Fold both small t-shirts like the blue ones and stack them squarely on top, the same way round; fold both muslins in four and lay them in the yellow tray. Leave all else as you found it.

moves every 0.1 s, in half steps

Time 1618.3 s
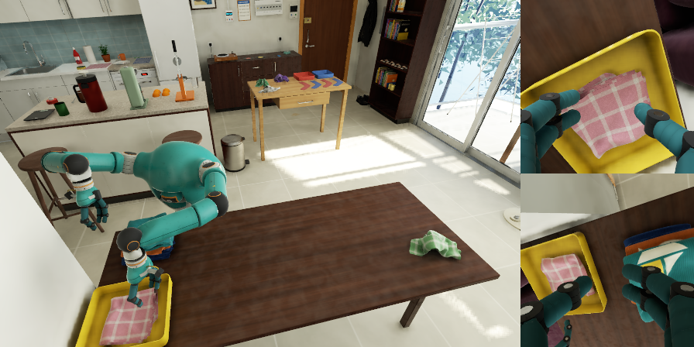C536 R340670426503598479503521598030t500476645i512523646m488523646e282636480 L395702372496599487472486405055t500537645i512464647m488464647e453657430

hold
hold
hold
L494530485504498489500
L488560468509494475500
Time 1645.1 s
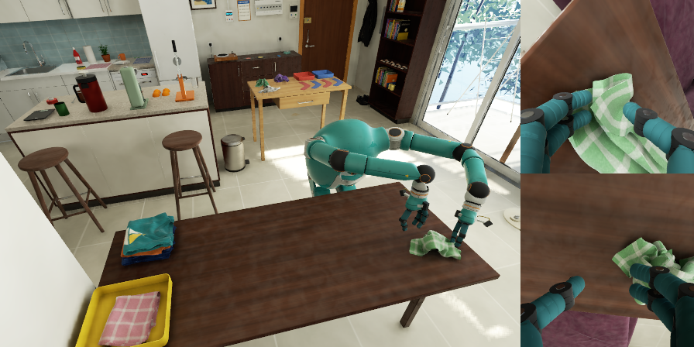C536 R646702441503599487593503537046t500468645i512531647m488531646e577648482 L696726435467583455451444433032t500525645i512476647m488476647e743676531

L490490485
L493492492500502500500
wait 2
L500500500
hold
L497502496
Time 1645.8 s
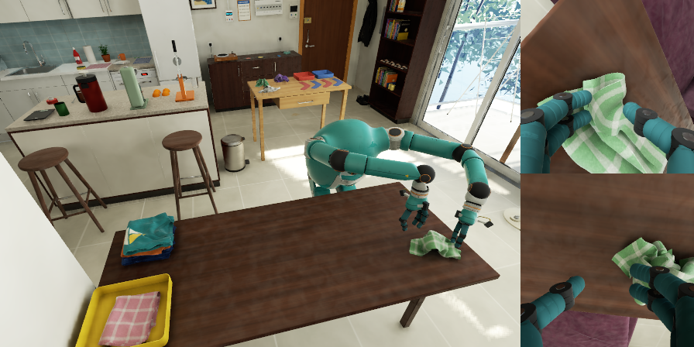C536 R646702441503599487593503537046t500468645i512531647m488531646e577648482 L694725433467583455451444433032t500525645i512476647m488476647e741676529

L493504492
L491504491
L493504492
L496502495
hold
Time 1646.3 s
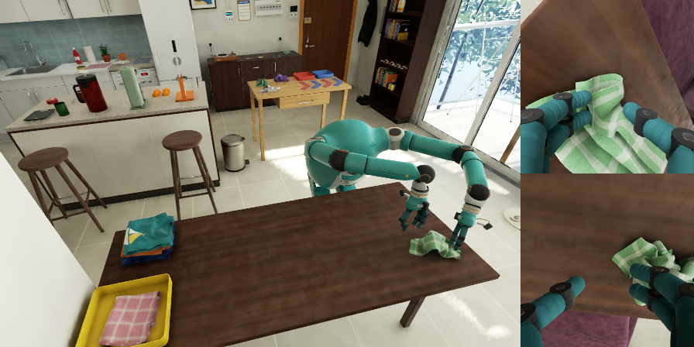C536 R646702441503599487593503537046t500468645i512531647m488531646e577648482 L693726431467583455451444433032t500525645i512476647m488476647e740677527

hold
hold
L502502501504500497500t500495500i500506500m500506500
L503504504507500495500
L501504503508500493500t500495500i500506500m500506500
L501502503508498493500t500495500i500506500m500506500
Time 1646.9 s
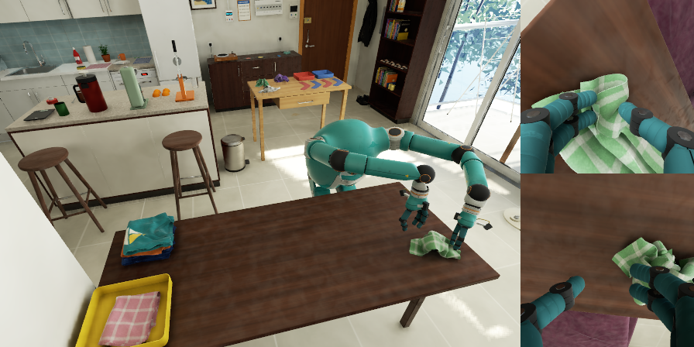C536 R646702441503599487593503537046t500468645i512531647m488531646e577648482 L693727432470586459449449431021t500520645i512482647m488482647e739676526

L501502503508500493500t500495500i500506500m500506500
L503504504510500494500t500495500i500506500m500506500
L503504504510500494500t500495500i500506500m500506500
L502502501508500493500t500495500i500506500m500506500
L501502503508500493500t500495500i500506499m500506499
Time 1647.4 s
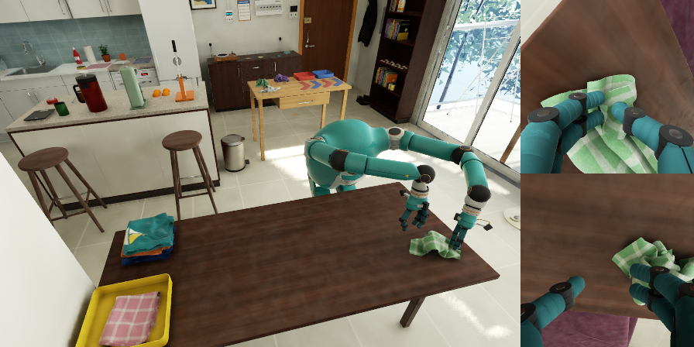C536 R646702441503599487593503537046t500468645i512531647m488531646e577648482 L694727433475591466446458427005t500513645i512490647m488490647e736675523

L503504504508500493500t500495500i500506499m500506499
L503504504508500493500t500495500i500506500m500506500
L502502501508500493500t500495500i500505500m500505500
Lt500495500i500505500m500505500
Lt500495500
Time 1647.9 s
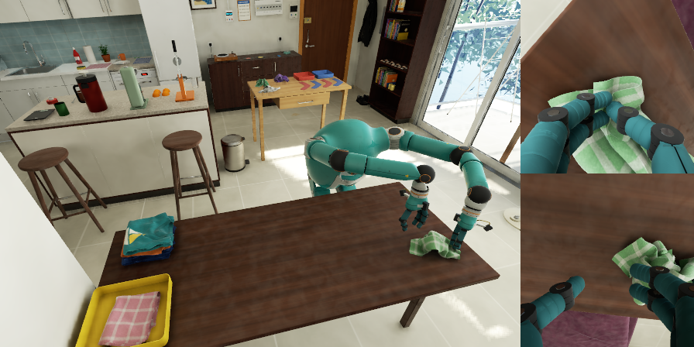C536 R646702441503599487593503537046t500468645i512531647m488531646e577648482 L694728433480594472444466424000t500507647i512498647m488496648e733674520

Lt500494499
Lt500493497i500505498m500507497
Lt500488494i500509496m500512495
Lt500485492i500511495m500515493
hold
Li500510495
Lm500512494
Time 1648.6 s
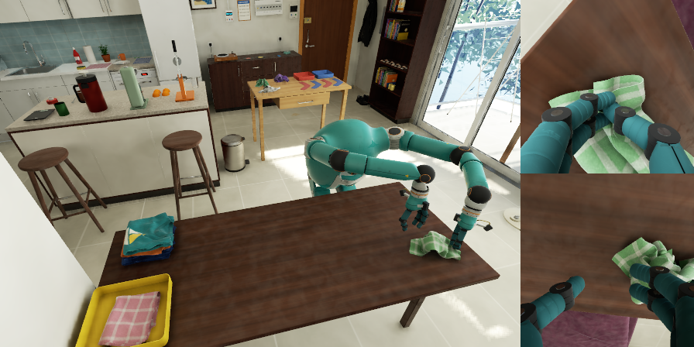C536 R646702441503599487593503537046t500468645i512531647m488531646e577648482 L694728433480594472445465424000t500504646i512500646m488498647e733674520

hold
hold
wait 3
L498500499504500497500t500488494i500509496m500511495
L497500496506500497500t500497497i500499498m500502497
L496498495506500497500t500511499i500488500m500488499
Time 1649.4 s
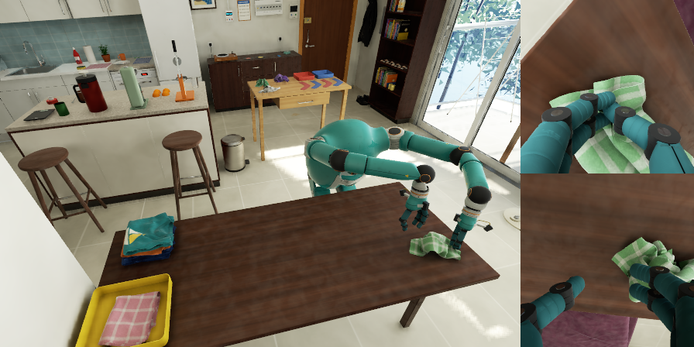C536 R646702441503599487593503537046t500468645i512531647m488531646e577648482 L694728433481595474444468424000t500505645i512500646m488498647e731673519

L497498496505500496500t500514500i500483500m500484499
L497498496506500494500t500519501m500479500
L497500496507500495500i500486501m500486501
L496500495506500497500t500507500m500493500
L496498495505500496500t500502500
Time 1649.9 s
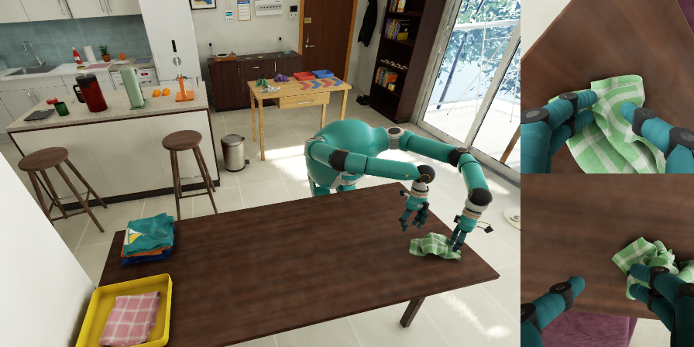C536 R646702441503599487593503537046t500468645i512531647m488531646e577648482 L693728432485597480443475422027t500523645i512480647m488478647e727673515

L498498495505500496500
L497498496505500496500
L496500498504500497500
hold
L500500500
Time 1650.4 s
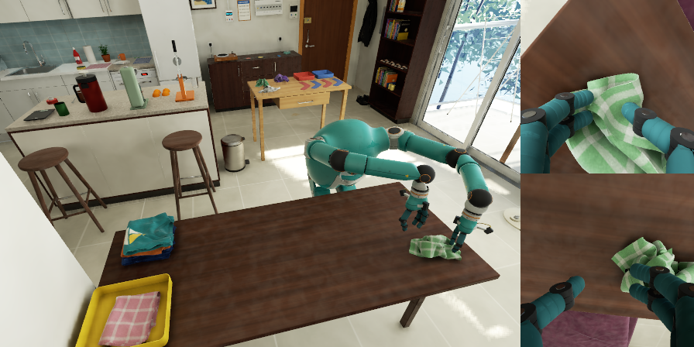C536 R646702441503599487593503537046t500468645i512531647m488531646e577648482 L693728432487598483442479421029t500524645i512478647m488478646e723672513

hold
L500500500501500498500
L500506500504500497500
L497512501504500497500
L497514501505500496500
L499512502505500496500
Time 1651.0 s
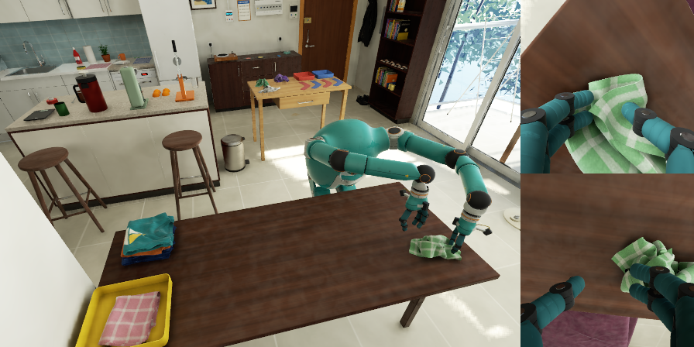C536 R646702441503599487593503537046t500468645i512531647m488531646e577648482 L693730432490598486442482421029t500524645i512478647m488478646e721673512

L500508500504500497500
hold
L500500500
hold
L500500500501500498500
L499502497508500493500
